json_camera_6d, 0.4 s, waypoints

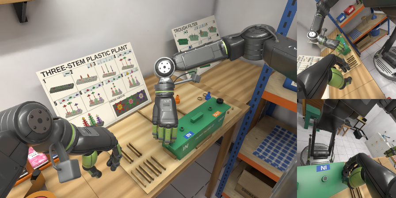R 69 122 677, 1 80 60, 3 60 -80, 20, tips 14 30 124, 21 65 125, 4 65 125, -13 60 122, -28 62 110. L -102 162 474, 1 80 59, -73 41 -54, 20, tips 15 -30 124, 24 -64 126, 6 -65 126, -10 -40 66, -21 -39 60. Base. Camera 614, 0 -80 -60
{"right": {"position": [0.069, 0.122, 0.677], "rotation": [1.000, -0.025, 0.015, 0.027, 0.601, -0.799], "gripper": 0.020, "thumb": [0.014, 0.030, 0.124], "index": [0.021, 0.065, 0.125], "middle": [0.004, 0.065, 0.125], "ring": [-0.013, 0.060, 0.122], "little": [-0.028, 0.062, 0.110]}, "left": {"position": [-0.102, 0.162, 0.474], "rotation": [0.678, 0.432, -0.594, -0.735, 0.407, -0.543], "gripper": 0.020, "thumb": [0.015, -0.030, 0.124], "index": [0.024, -0.064, 0.126], "middle": [0.006, -0.065, 0.126], "ring": [-0.010, -0.040, 0.066], "little": [-0.021, -0.039, 0.060]}, "base": [0.000, 0.000, 0.000]}

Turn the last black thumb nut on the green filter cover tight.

{"right": {"position": [0.069, 0.124, 0.676], "rotation": [0.712, 0.417, -0.565, -0.702, 0.428, -0.569], "gripper": 0.005, "thumb": [0.017, 0.045, 0.119], "index": [0.020, 0.055, 0.122], "middle": [0.004, 0.062, 0.124], "ring": [-0.013, 0.060, 0.122], "little": [-0.028, 0.062, 0.110]}, "left": {"position": [-0.102, 0.162, 0.474], "rotation": [0.678, 0.431, -0.595, -0.735, 0.406, -0.544], "gripper": 0.020, "thumb": [0.015, -0.029, 0.124], "index": [0.024, -0.063, 0.126], "middle": [0.006, -0.065, 0.126], "ring": [-0.010, -0.040, 0.066], "little": [-0.021, -0.039, 0.060]}, "base": [0.000, 0.000, 0.000]}
